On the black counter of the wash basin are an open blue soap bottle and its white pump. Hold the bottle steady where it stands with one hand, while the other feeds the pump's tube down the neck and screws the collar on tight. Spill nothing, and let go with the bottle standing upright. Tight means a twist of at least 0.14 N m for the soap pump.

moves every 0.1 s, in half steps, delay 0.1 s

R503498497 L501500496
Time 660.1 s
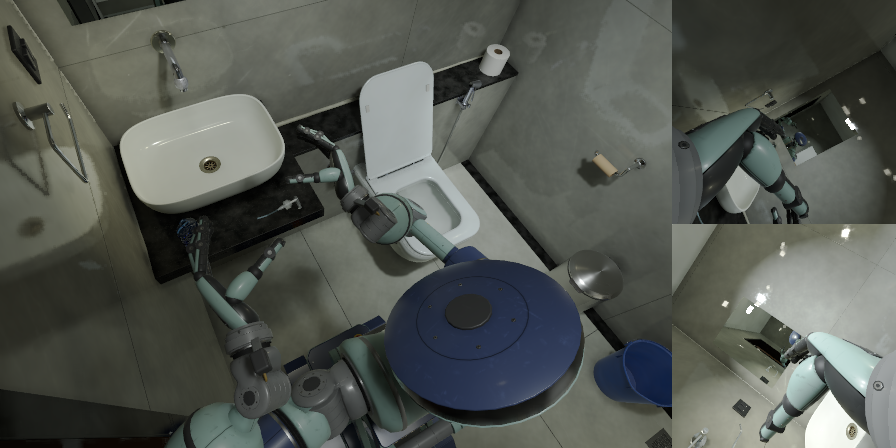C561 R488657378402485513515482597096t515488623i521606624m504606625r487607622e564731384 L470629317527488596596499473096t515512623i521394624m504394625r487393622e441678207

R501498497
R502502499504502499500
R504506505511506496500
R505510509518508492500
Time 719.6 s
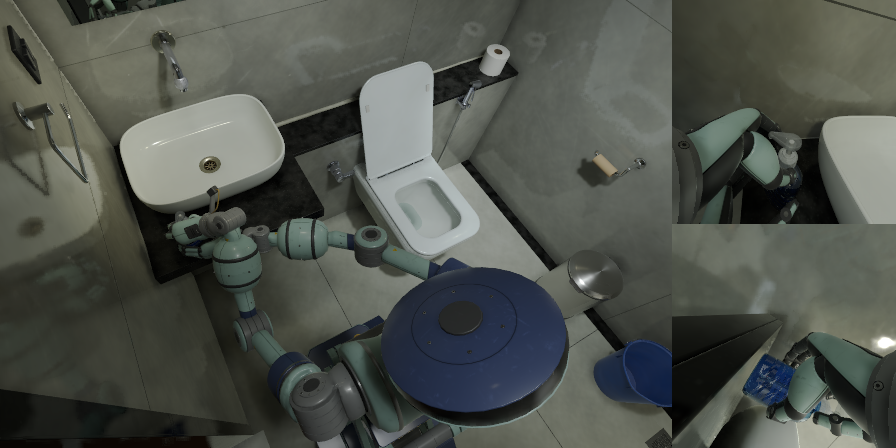C561 R406762382420514559441501419063t515509624i520586625m503587626r487586622e539736363 L404744384465575556585500553028t515474624i524436625m506426625r490460564e459765311

L499498496500518500500r500500497
L496500495500536500500r500500497
L494500495502554499500t501481495r500500497e472510458
L492500496501566497500
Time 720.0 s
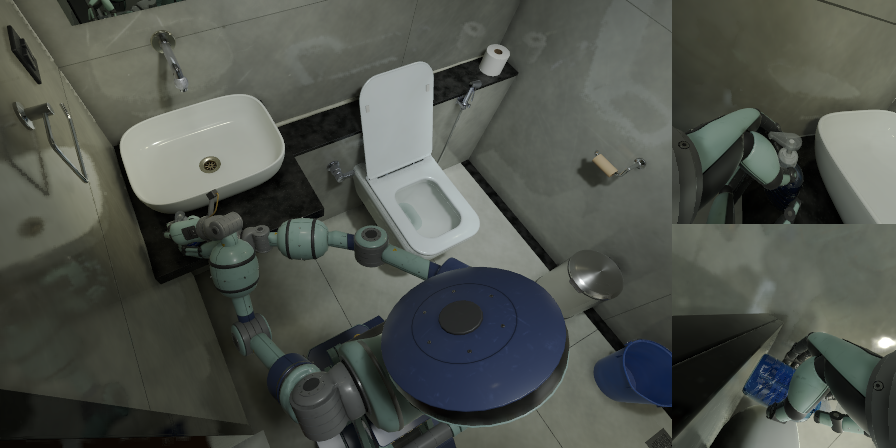C561 R406762383420514559441501419063t515509624i520586625m503587626r487586622e539736363 L404744384473576560592501540027t516473624i524436625m506426625r490460560e457767308

L490500495501570497500m499509498r500499497
L491500497502570499500
L491500497500570500500
L491500497500570500500i498509497m500506498r500499499
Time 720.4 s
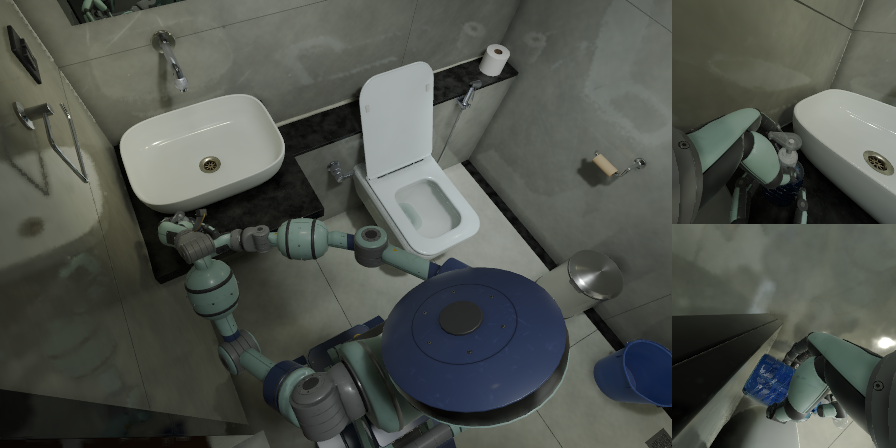C561 R406762382420514559441501419063t515509624i520586625m503587626r487586622e538736362 L404744384506576565599501490025t516473624i524436625m506429624r490459557e449768296

L491498499502560499500
L491498499502546499500
L495498497501524497500i498511497m500503500r500499499
hold
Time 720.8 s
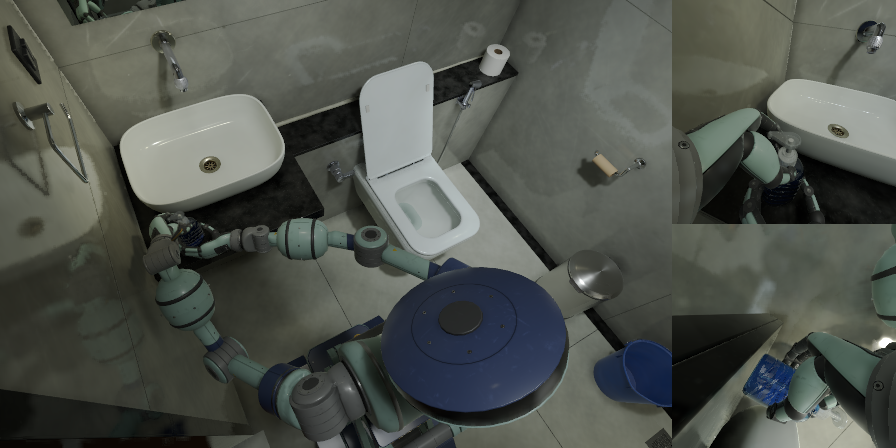C561 R406762382420514559441501419063t515509624i520586625m503587626r487587622e538736362 L404744384534576556585501448024t516472624i524435625m506431623r490458556e443763292

hold
L499498496
L499498496500500500500t500487496i499509497m500502499
Lt500495499i500503499m500501500
Lt500501500i500499500m500499500
hold
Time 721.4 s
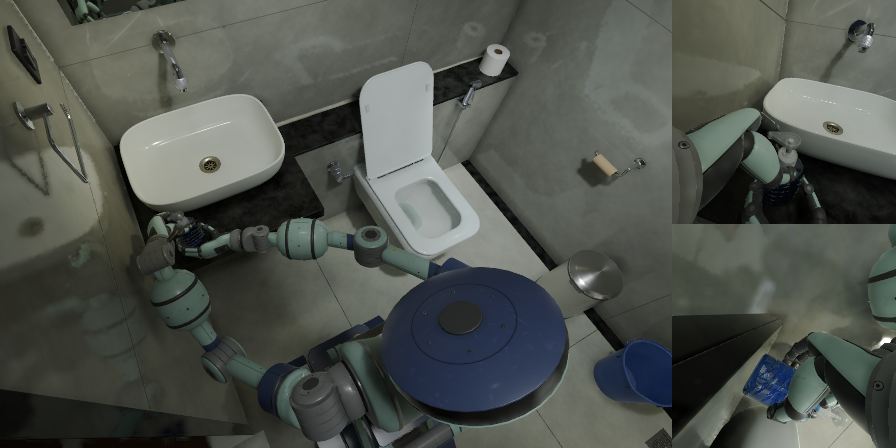C561 R406762382420514559441501419063t514509624i520586625m503587626r487587622e538736362 L403744384536576555583500445024t516472624i524435625m507431624r490457555e442763292

Li500499500m500498500
Lt500500499i500499500m500498500
Lt500502500i500497500m500497500
Lt499507500i500492500m500493501r500501503
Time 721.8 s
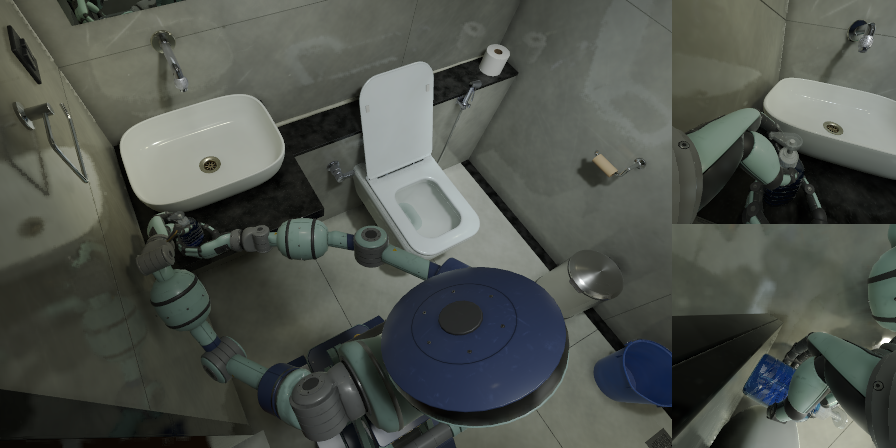C561 R406762382420514559441501419063t515509624i520586625m503587626r487587622e538736362 L403744384536576555584500445029t516475624i524433625m507429624r490457555e442763292

Lt499512500i500489500m500490501r500501505
Lt499511500i500489500m500489501r500501506
Lm500494500r500501506
Lt500502500m500498500r500501505
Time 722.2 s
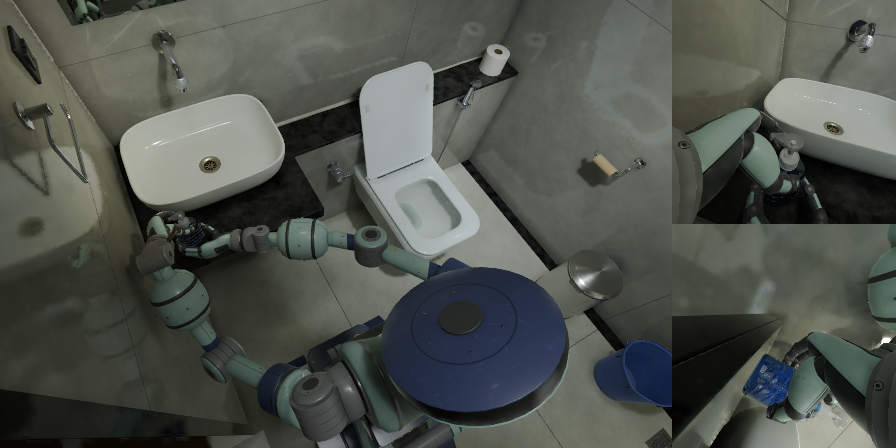C561 R406762382420514559441501419063t515509624i520586625m503587625r487587622e539736363 L403744384536576555584500445047t515484624i524423625m507421625r490458559e442763292

L501498497500498500500m500501500r500501504
L501498497500482500500m500502500
L503500497500464500500
L506500498500446500500
